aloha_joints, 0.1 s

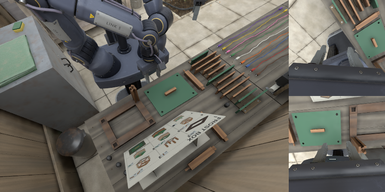R joints -39 30 16 114 -30 54 65, 300 49 248, 10 1 -100, 17 -99 0, 48. L joints 42 -41 -11 128 -20 78 8, 91 381 331, 0 0 -100, 84 -53 0, 55. Torso joints 581. Base. Camera 646 -93 777, -46 11 -88, 39 92 -9
[0.740, -0.722, -0.193, 2.229, -0.350, 1.356, 0.132, 0.50, -0.687, 0.530, 0.273, 1.982, -0.520, 0.940, 1.129, 0.44, 0.581, 0.000, 0.000, 0.000]

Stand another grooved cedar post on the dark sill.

[0.740, -0.721, -0.193, 2.228, -0.350, 1.357, 0.132, 0.50, -0.775, 0.672, 0.249, 1.855, -0.566, 0.924, 1.210, 0.44, 0.581, 0.000, 0.000, 0.000]
